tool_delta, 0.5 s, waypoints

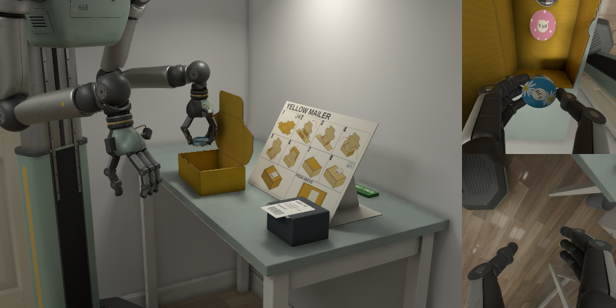R -230 381 1079, 15 98 -9, 89 -18 -42, 72, tips 0 -46 145, 23 43 147, 0 44 147, -23 44 147. L -107 397 1640, 0 99 11, -93 4 -35, 53, tips 0 36 145, 23 -24 146, 0 -34 146, -23 -27 146. Base. Camera 526, 0 27 96, 100 0 0

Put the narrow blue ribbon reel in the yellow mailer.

R499500500500500500499t500500500i500501500r500500500 L542503498493510499485t500489498i500507498m500505499r500505499 B500500500
